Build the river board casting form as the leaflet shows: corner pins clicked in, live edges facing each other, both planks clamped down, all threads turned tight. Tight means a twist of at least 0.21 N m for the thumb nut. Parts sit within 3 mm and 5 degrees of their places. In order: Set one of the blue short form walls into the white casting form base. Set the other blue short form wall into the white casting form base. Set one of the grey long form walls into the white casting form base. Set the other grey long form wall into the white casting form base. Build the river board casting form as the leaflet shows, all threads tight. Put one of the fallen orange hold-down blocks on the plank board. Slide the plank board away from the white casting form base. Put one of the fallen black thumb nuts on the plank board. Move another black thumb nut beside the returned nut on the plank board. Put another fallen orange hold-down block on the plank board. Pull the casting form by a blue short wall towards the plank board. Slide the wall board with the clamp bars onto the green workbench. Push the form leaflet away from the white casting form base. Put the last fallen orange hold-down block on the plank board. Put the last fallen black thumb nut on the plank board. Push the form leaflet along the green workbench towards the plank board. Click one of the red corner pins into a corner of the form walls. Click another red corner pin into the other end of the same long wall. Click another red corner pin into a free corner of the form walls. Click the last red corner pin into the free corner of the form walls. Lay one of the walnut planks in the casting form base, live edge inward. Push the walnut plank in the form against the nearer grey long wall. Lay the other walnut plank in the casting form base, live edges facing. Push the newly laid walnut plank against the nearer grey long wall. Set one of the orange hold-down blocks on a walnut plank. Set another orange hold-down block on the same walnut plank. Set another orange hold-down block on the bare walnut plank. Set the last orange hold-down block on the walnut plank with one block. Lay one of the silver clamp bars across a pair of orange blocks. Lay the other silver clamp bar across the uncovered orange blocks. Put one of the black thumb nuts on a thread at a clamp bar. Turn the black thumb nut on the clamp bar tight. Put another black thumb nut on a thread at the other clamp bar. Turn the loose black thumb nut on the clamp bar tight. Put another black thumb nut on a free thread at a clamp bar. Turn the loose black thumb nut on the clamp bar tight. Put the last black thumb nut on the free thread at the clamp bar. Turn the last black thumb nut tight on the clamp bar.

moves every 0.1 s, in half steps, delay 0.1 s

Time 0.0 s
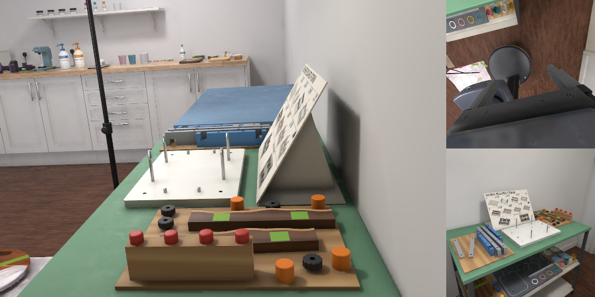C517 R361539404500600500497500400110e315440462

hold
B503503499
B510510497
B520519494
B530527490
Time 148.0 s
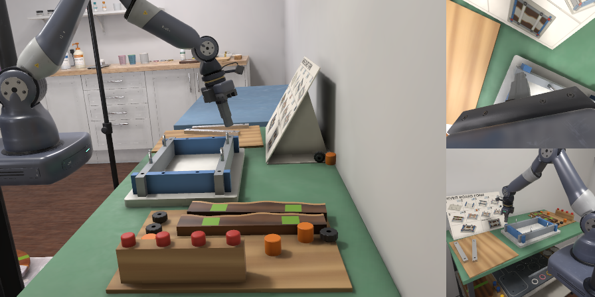C517 R504573544525597495554482418000e422463538

R550480456507534486500
R547480457507534486500
R547480457509532487500
R548480455509532487500
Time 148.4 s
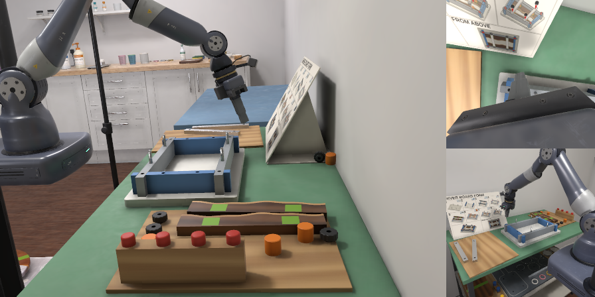C517 R515568533533594493528483406000e424465534

R550480456509534487500
R549480458512534486500
R550480456512534486500
R548482455512532486500
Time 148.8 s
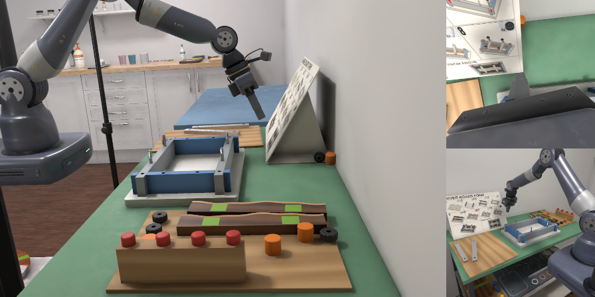C517 R527564523540591492502490400000e428468529

R543494461511528488500
R537508468511524488500
R524528479506516492500
R510542489502508496500
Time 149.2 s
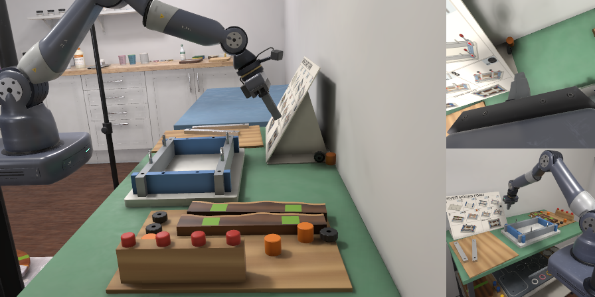C517 R536564515546588491481499402000e432473525

R503542499
R498532504
R496518503
R496508503
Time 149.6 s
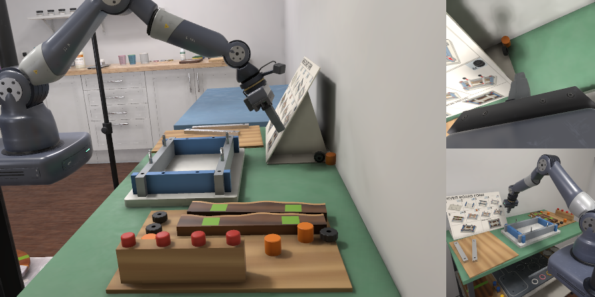C517 R537572514546588490479500402000e435477525

hold
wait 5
R496498503
hold
hold
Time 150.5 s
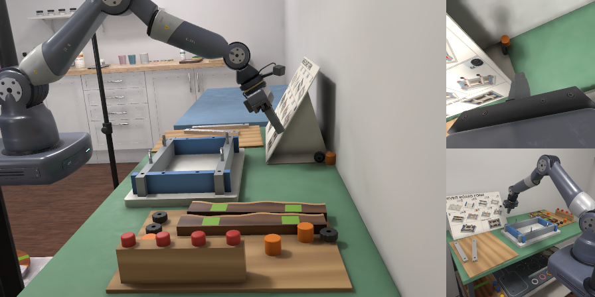C517 R537573514546588490479500402000e435477525

R498500504
R498502504
R504510502
R511522501
R516532499
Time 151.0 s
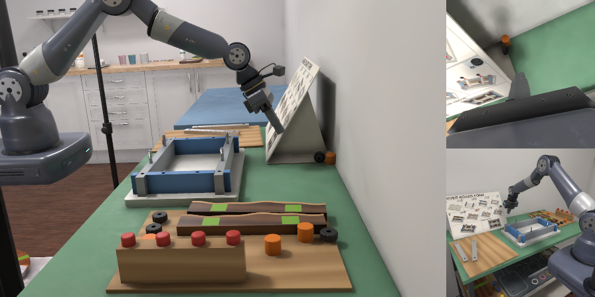C517 R537574514546588490479500402000e436478525

R519534503501500498500
R513522509
R505508516
R501500519
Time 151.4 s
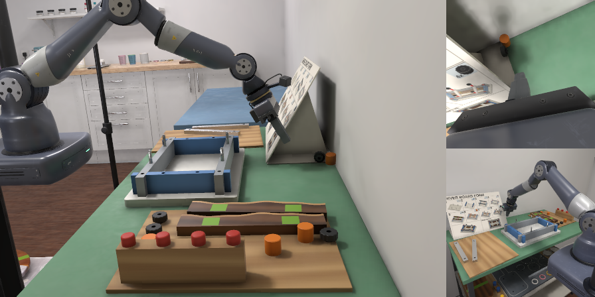C517 R541580514547588490479500402000e440484525

R501500521
R499500524
R500498527
R500498530
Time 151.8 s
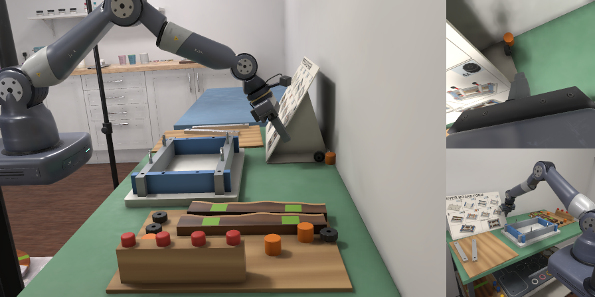C517 R541580518547588490479500402000e440484527

R500500530
R501500528
R501500528
R501500528
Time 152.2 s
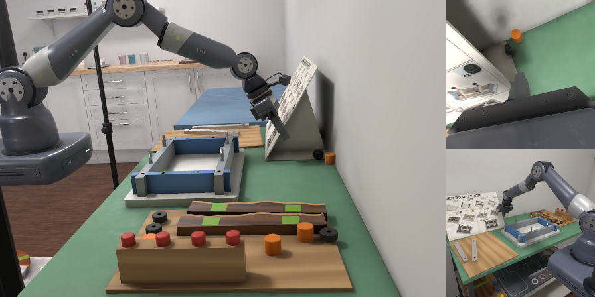C517 R542580524547588490479500402000e440485530

R500498522
R495490502
R489484483
R486486475
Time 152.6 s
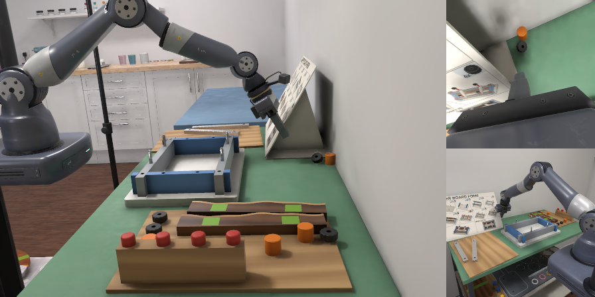C517 R542579528547588490479500402000e440485531

R488490480
R492492489
R495496497
hold
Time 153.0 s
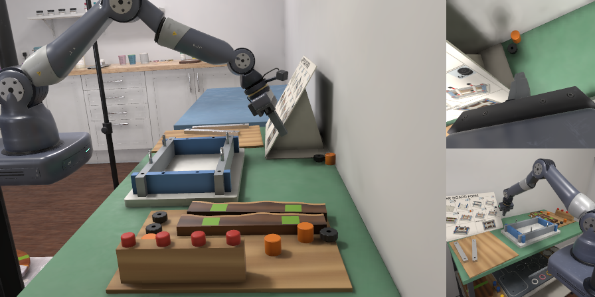C517 R540577523547588490479500402000e439482529

hold
hold
R503500490499498497540
R508500480497496494540
R517500464497492489540
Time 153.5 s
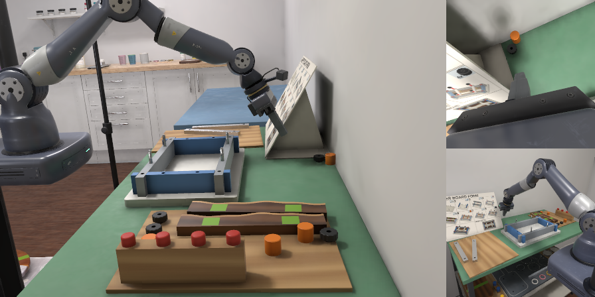C517 R541577522547588490480500402002e439482528

R524502454498488486540
R540510458498488483540
R558518471498490483500
R565524484498492486500
